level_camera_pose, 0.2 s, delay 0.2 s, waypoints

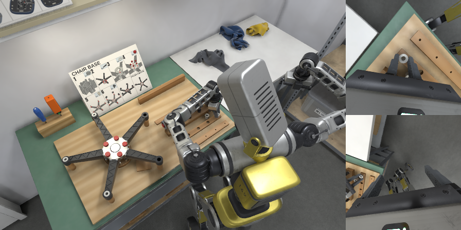R 576 866 748, 0 100 0, 96 0 -29, 110. L 252 1072 774, 24 97 -10, -41 0 -91, 24. Base. Camera 1124, 0 81 58, 100 1 0
R644717437500600500596500471110 L563768443524597490459500409024 B500500500

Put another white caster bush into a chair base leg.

L563767443523597490459500409019
